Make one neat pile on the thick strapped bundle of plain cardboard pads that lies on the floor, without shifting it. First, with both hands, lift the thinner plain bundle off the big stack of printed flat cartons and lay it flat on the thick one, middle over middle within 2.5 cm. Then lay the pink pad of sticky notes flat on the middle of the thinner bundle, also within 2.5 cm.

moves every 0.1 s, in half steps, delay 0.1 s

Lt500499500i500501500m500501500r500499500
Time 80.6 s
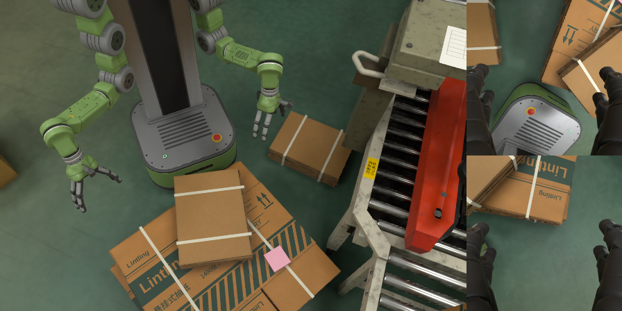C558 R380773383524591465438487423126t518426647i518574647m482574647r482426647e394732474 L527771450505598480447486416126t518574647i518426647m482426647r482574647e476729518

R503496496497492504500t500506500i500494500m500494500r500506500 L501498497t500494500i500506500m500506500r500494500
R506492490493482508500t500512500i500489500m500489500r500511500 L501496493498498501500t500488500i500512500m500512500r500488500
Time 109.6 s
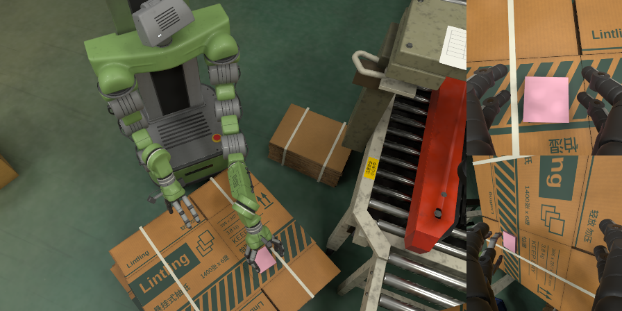C558 R447809376529582450443557560126t518426646i518574647m482574647r482426647e408821444 L523835342531581451416500446088t518552647i518448647m482448647r482553647e493804447

L496532502
L498524501
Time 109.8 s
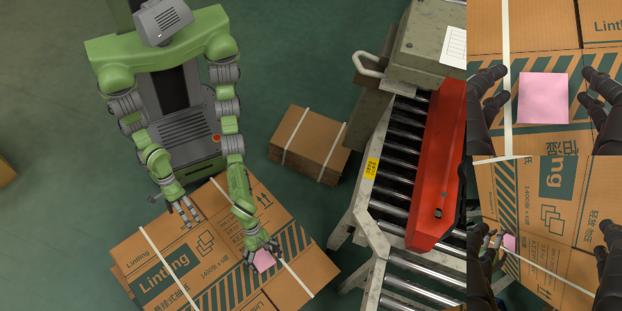C558 R447809376529582450443556560126t518426646i518574647m482574647r482426647e408821444 L522840342531582451416500446088t518552647i518448647m482448647r482553647e492806447

L500518500
L500508500
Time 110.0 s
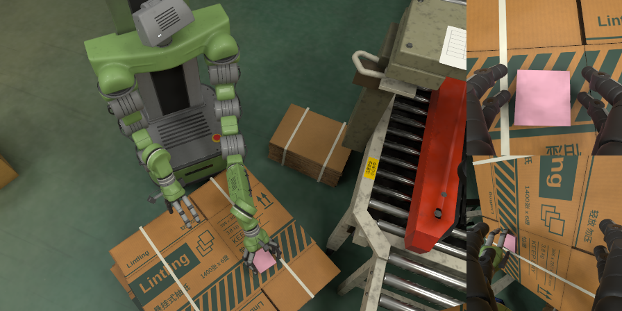C558 R447809376529582450443557560126t518426646i518574647m482574647r482426647e408821444 L522843342531581451416500446088t518552647i518448647m482448647r482553647e492807448

L501504502
hold
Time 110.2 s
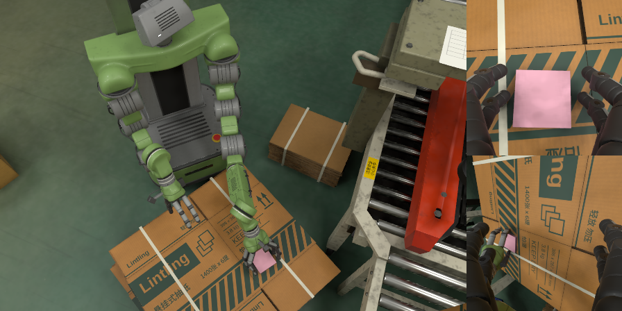C558 R447809376529582450443557560126t518426646i518574647m482574647r482426647e408821444 L522844342532581451416500446088t518552647i518448647m482447646r482553647e492807448

hold
Lt500495500i500505500m500506500r500494500
Lt500490500i500510500m500511500r500489500
Lt500497500i500504500m500506500r500495500
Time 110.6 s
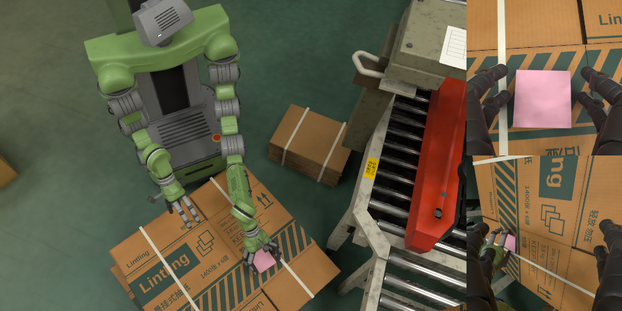C558 R447809376529582450443557560126t518426646i518574647m482574647r482426647e408821444 L522844342532581451416500446083t518549647i518450647m482449646r482551647e492807448

Lt500499500i500504500m500505500r500495500
Lt500499500i500503500m500504500r500495500
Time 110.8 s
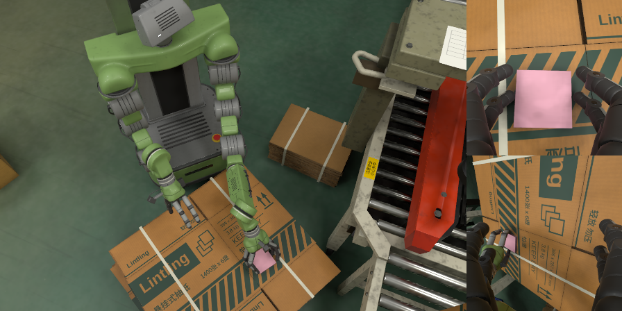C558 R447809376529582450443557560126t518426646i518574647m482574647r482426647e408821444 L522844342531581451416500446076t518546647i518455647m482454646r482548646e492807448

hold
Lt500497500i500503500m500505500r500495500
Lt500496500i500504500m500506500r500494500
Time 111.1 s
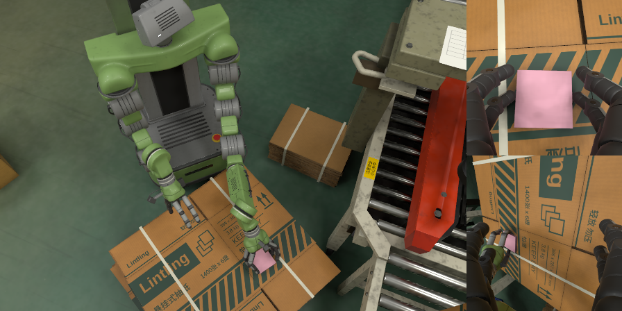C558 R447809376529582450443557560126t518426646i518574647m482574647r482426647e408821444 L522844342531581451416500446073t518545647i518456647m482455646r482546646e492807448

Li500504499m500507500r500493500
Lt500496499i500504499m500507500r500493500
L499498503t500501500i500498500m500503500r500497500
L499488503t500501500r500496500
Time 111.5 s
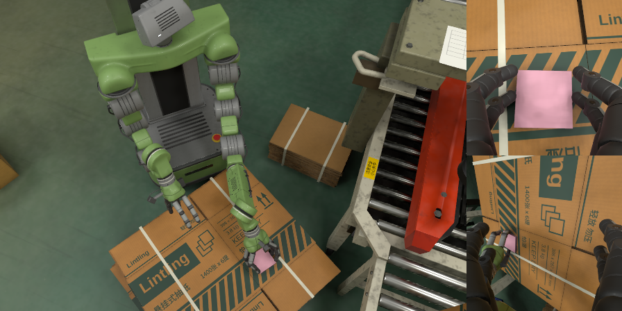C558 R447809376529582450443557560126t518426646i518574647m482574647r482426647e408821444 L522844342531581451416500446064t518541647i518461646m482456646r482545646e492807448

L500474500
L500456500m500504500r500495500
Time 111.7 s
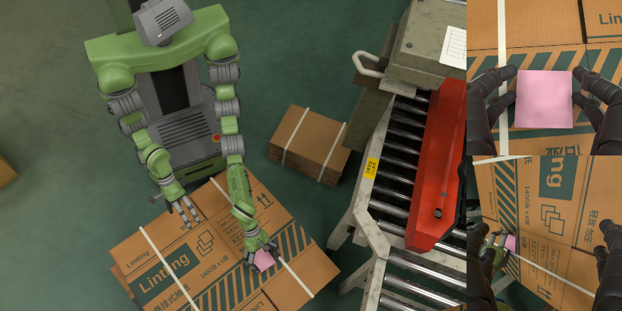C558 R447809376529582450443556560126t518426646i518574647m482574647r482426647e408821444 L522843342531582451416500446066t518541647i518459646m482456646r482545646e492807448

L500454500
L500462500m500505501r500494501
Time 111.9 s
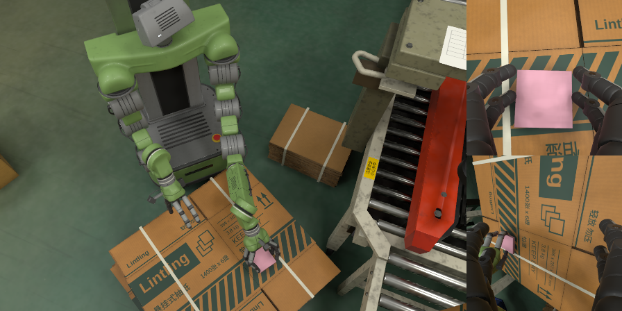C558 R447809376529582450443556560126t518426646i518574647m482574647r482426647e408821444 L522839342531581451416500446067t518541647i518458647m482456646r482545646e492806447

L500474500
Lm500506500r500494500
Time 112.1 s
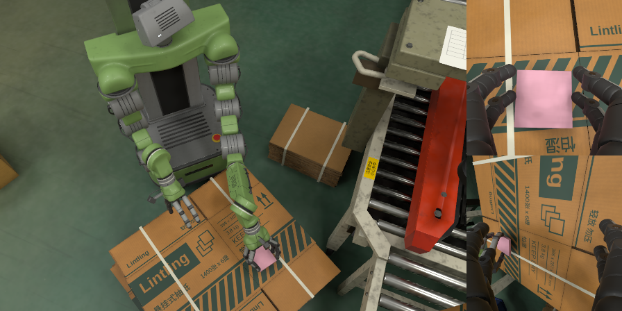C558 R447809376529582450443557560126t518426646i518574647m482574647r482426647e408821444 L522836342531581451416500446067t518541647i518458647m482456646r482544646e492804447

Lr500493500
Lm500507500
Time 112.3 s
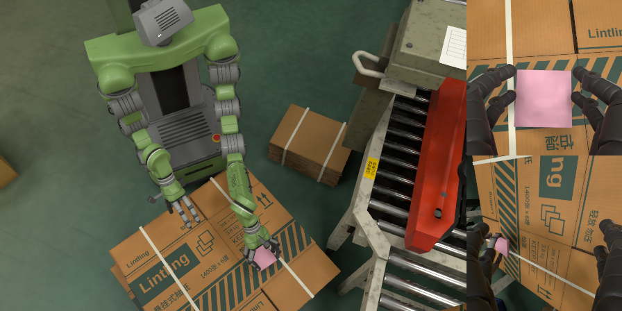C558 R447809376529582450443557560126t518426646i518574647m482574647r482426647e408821444 L522834342531581451416500446067t518541647i518458647m482455647r482544647e492803446

L501498502r500493499
Lm500508499r500492499
hold
Lm500509499
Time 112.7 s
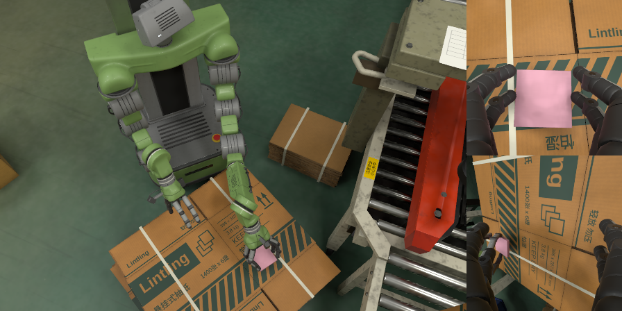C558 R447809376529582450443557560126t518426646i518574647m482574647r482426647e408821444 L522834342531581451416500446067t518541647i518458647m482455647r482544647e492803446

Lr500492499
Lr500491499
Lm500510499
hold
L504496503500498500500r500490499
L514496517500492500500m500510499
L527496536500484500500m500511499r500489499
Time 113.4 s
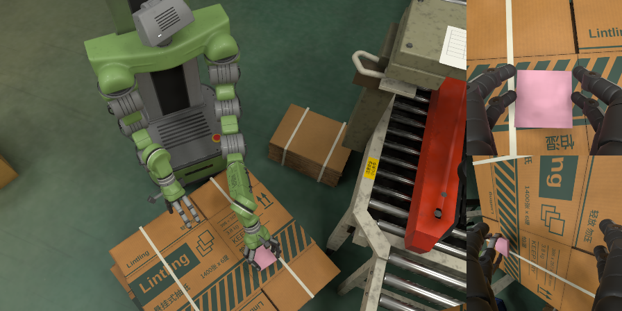C558 R447809376529582450443557560126t518426646i518574647m482574647r482426647e408821444 L522834342531581451416500446067t518541647i518458647m482456646r482544646e492803446

L542498555500474500500
L553496571499466498500
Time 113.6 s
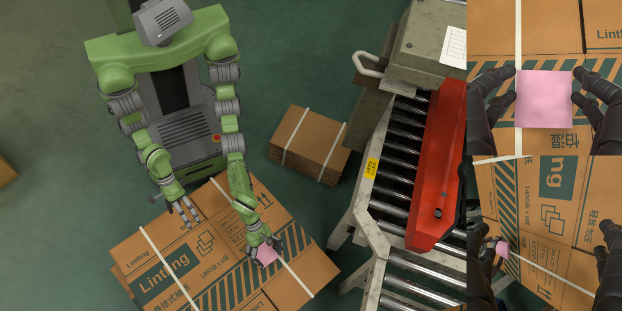C558 R447809376529582450443557560126t518426646i518574647m482574647r482426647e408821444 L525833346534581453419500441067t518541647i518458647m482456646r482544646e493805448

L560498584500464500500m500512499r500488499
L561498590500462500500
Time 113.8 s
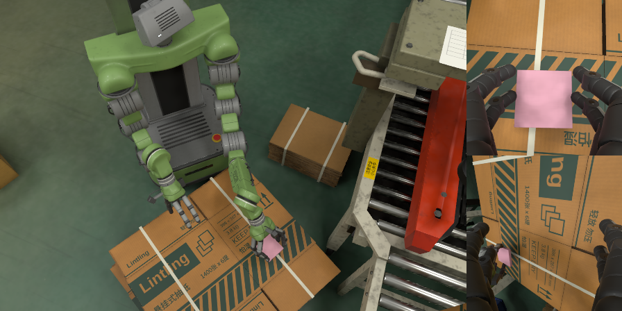C558 R447809376529582450443557560126t518426646i518574647m482574647r482426647e408821444 L529833351538581456424500435067t518541647i518458647m482456646r482544646e493807452

L560498592502462499500
L559500595502462499500m500513499r500487499
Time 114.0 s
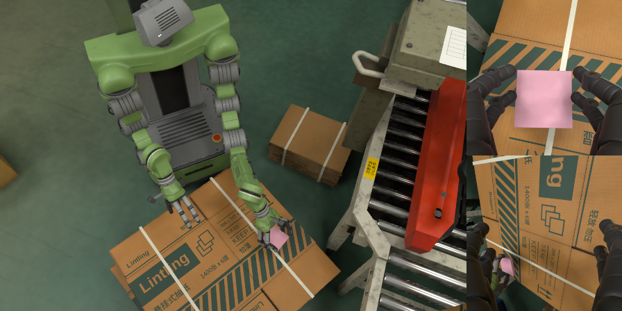C558 R447809376529582450443557560126t518426646i518574647m482574647r482426647e408821444 L537833363545581462436499423067t518541647i518458647m482456646r482544646e494810457

L556502597502462499500
L554502598502462499500
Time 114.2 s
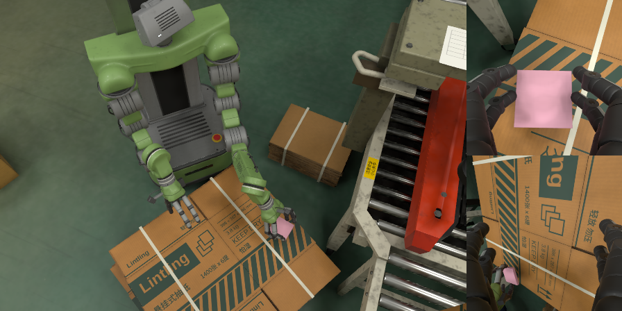C558 R447809376529582450443557560126t518426646i518574647m482574647r482426647e408821444 L543833373550581469447499415067t518541647i518458647m482456646r482544646e495812462

L552504599502464499500m500514499r500486499
L549504601502464499500
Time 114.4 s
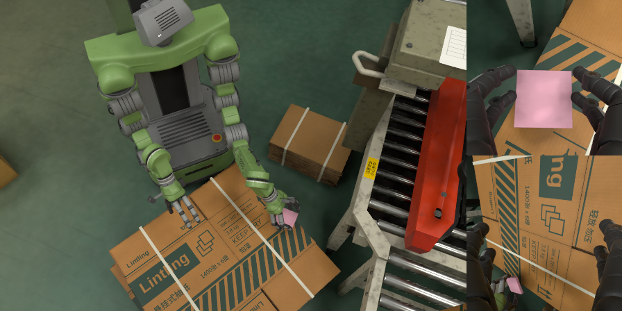C558 R447809376529582450443557560126t518426646i518574647m482574647r482426647e408821444 L549833384553581476459499409067t518541647i518458647m482456646r482544646e496814467

L547506602503464501500
L545506603501464502500
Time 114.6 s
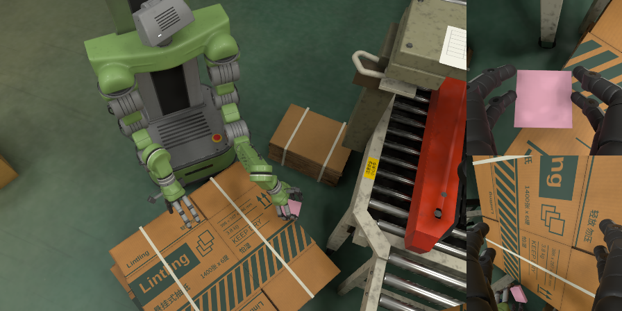C558 R447809376529582450443557560126t518426646i518574647m482574647r482426647e408821444 L553834392556581481468499405067t518541647i518458647m482456646r482544646e496816472

L544508604500464500500m500515499r500485499
L541510603502464499500
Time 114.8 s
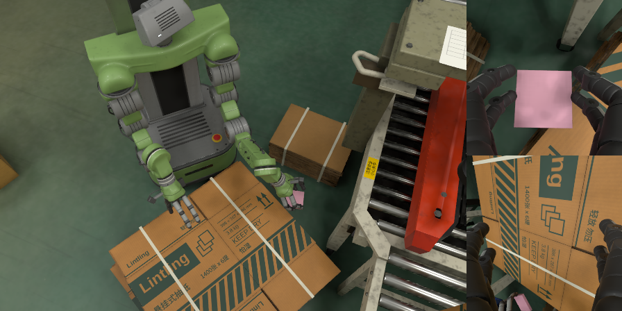C558 R447809376529582450443557560126t518426646i518574647m482574647r482426647e408821444 L559835406557581490484499401067t518541647i518458647m482456646r482544646e497817477

L539510604502464499500
L537510605503464501500m500516499r500484499
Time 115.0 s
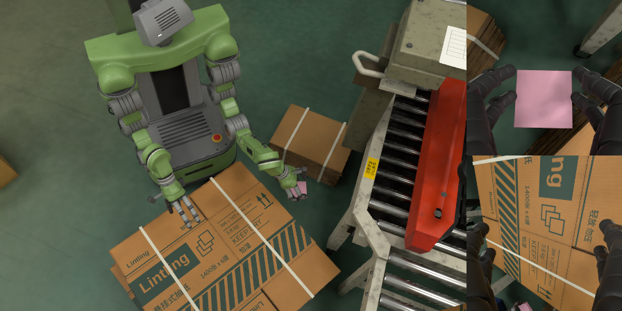C558 R447809376529582450443557560126t518426646i518574647m482574647r482426647e408821444 L562836415558581495494499400067t518541647i518458647m482456646r482544646e497819482

L536514606503464501500
L536516606502464499500
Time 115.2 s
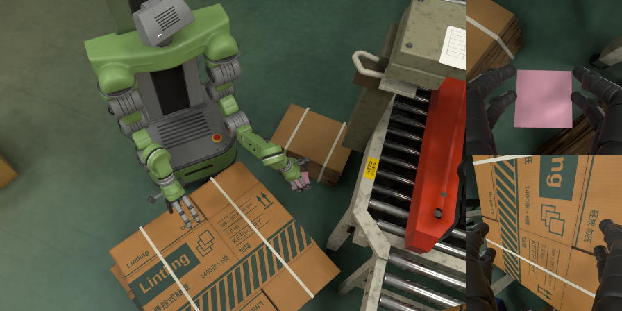C558 R447809376529582450443557560126t518426646i518574647m482574647r482426647e408821444 L567837429558581505509499400067t518541647i518458647m482456647r482544647e497820486

L536518606502462499500
L537518605502462499500m500517499r500483499
